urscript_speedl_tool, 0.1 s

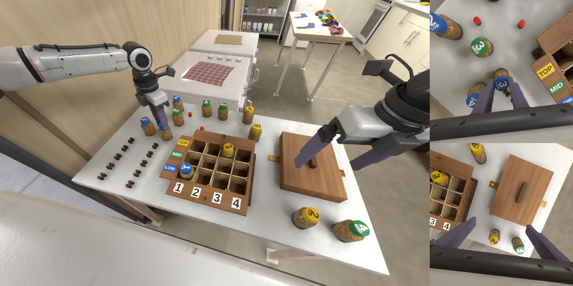R 277 312 189, 1 99 11, 100 0 -5, 128. L -212 423 434, 0 100 0, 71 0 -70, 34. Base. Head 15 51. Camera 500, 0 78 63, 100 0 0

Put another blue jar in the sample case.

speedl(in_tool([0.000, 0.000, 0.000, 0.00, 0.00, 0.00]), a=5) # right
rq_move(0) # right
speedl(in_tool([-0.006, 0.007, -0.072, 0.00, 0.00, 0.00]), a=5) # left
rq_move(193) # left
set_base([0.000, 0.000, 0.00])
set_head([0.00, 0.00])
